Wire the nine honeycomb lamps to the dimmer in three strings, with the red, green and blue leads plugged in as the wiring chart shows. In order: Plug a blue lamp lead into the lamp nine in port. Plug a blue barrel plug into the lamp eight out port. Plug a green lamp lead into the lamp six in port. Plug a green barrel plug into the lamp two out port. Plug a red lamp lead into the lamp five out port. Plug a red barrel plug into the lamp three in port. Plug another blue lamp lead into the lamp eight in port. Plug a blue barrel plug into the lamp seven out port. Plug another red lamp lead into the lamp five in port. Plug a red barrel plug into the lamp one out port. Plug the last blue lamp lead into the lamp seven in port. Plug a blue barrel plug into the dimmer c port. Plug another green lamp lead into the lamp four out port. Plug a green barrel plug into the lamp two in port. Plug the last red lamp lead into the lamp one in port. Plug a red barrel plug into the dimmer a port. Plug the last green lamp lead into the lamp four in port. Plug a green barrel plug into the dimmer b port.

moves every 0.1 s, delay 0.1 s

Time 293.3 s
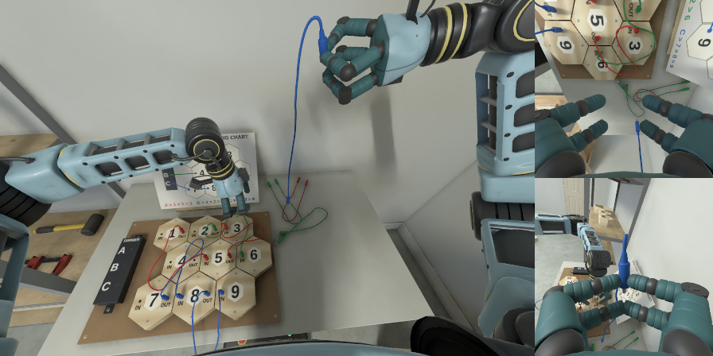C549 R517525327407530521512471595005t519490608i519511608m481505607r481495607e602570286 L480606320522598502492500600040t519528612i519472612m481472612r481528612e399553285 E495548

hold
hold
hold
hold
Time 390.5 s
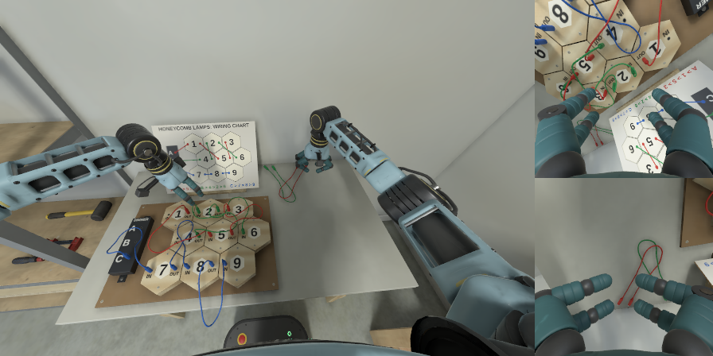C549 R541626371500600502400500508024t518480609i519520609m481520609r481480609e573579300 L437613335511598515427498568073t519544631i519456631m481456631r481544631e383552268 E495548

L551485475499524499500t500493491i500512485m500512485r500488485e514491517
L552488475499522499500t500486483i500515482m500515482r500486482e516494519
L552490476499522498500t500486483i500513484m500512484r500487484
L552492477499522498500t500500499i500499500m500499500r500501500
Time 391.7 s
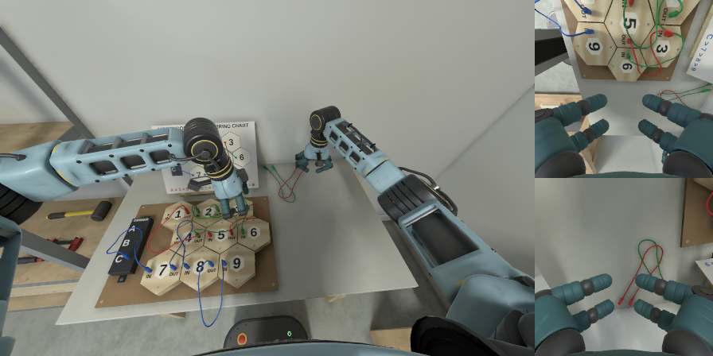C549 R541626371500600502400500508024t518480609i519520609m481520609r481480609e572579300 L480606319522598502491500600038t519528613i519474612m481474613r481526613e399550285 E495548

Lt500501500
Lt500501500r500503500
hold
hold
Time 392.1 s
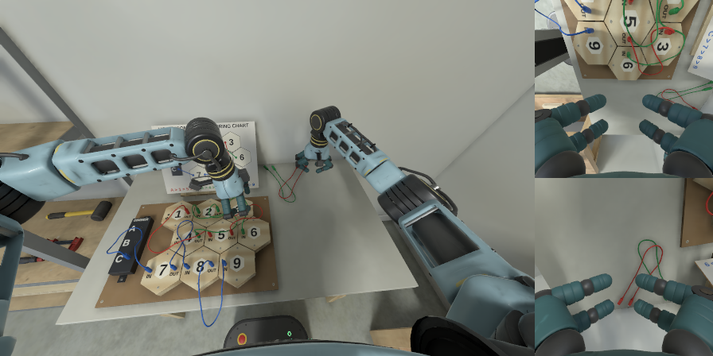C549 R541626371500600502400500508024t518480609i519520609m481520609r481480609e572579300 L481606319522598502491500600040t519528613i519472613m481472613r481528612e399550285 E495548

hold
hold
L499500499
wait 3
B501500500
B508500500
B519500500
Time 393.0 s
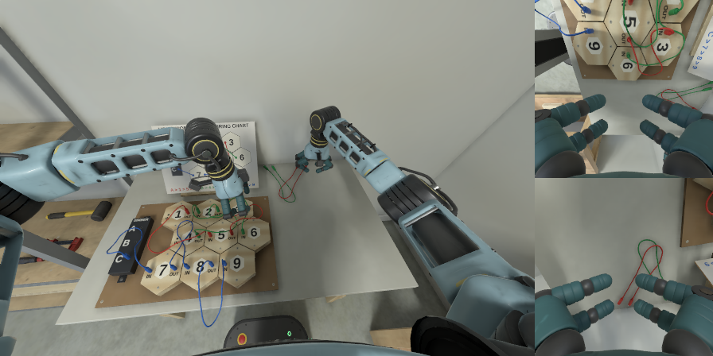C549 R541626371500600502400500508024t518480609i519520609m481520609r481480609e572579300 L480606319522598502491500600040t519528613i519472613m481472613r481528612e399550285 E495548

B530500500
L499502504 B536501500
B535501500
B527500500
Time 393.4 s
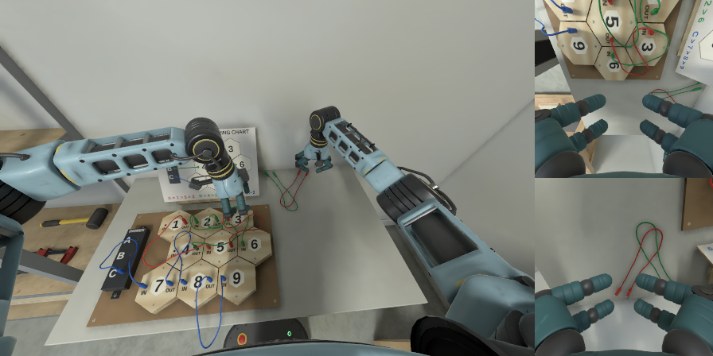C549 R541627371500600502400500508024t518480609i519520609m481520609r481480609e572578298 L480606319522598502491500600040t519528613i519472613m481472613r481528612e399550283 E495548

B515500500
hold
hold
hold
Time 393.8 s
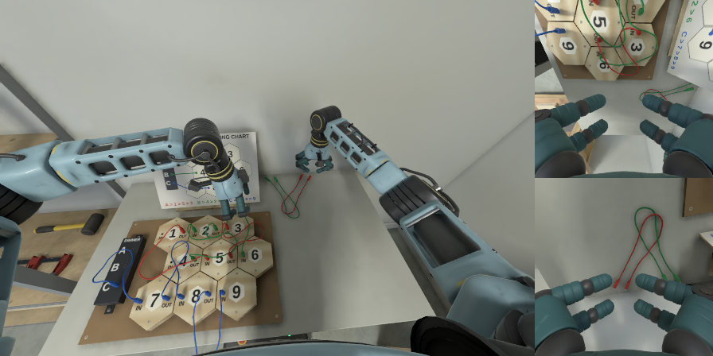C549 R541626370500600502400500508024t518480609i519520609m481520609r481480609e573579300 L480605318522598502491500600040t519528613i519472613m481472613r481528612e399550284 E495548

hold
hold
hold
hold
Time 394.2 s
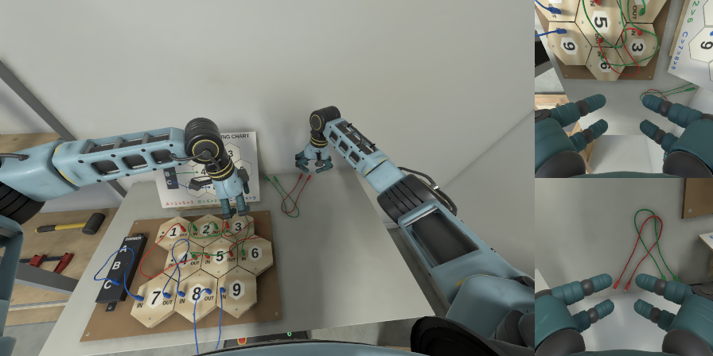C549 R541627371500600502400500508024t518480609i519520609m481520609r481480609e572578300 L480606319522598502491500600040t519528613i519472613m481472613r481528612e399550284 E495548

hold
hold
hold
hold
